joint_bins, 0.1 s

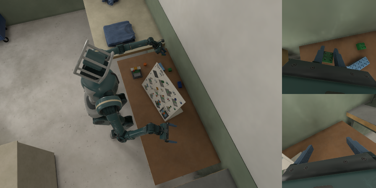R joints 2 27 33 124 -157 76 6, 455 -504 188, 81 -33 -48, -37 -93 1, 110. L joints 49 33 -31 60 -118 55 -25, 693 310 64, 64 -31 -70, -44 -90 -1, 30. Torso joints 356. Base. Camera 147 -725 1503, 11 42 -90, 96 -29 -2

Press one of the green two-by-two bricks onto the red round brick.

128 128 128 128 128 129 128 255 119 135 134 146 136 137 121 0 127 128 128 128
